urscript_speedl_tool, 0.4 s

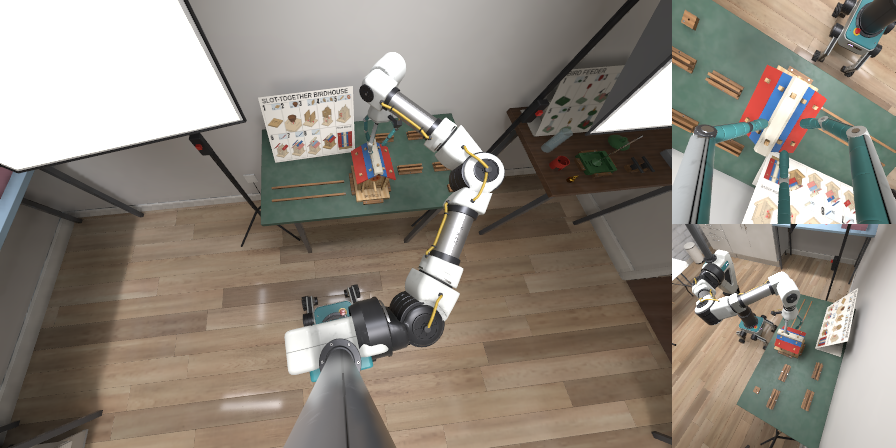R 150 735 617, 2 100 -1, -99 2 -11, 55, tips 0 -34 199, 29 17 200, -29 17 199. Base. Camera 997, 0 93 36, 100 0 0

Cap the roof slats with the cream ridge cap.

halt
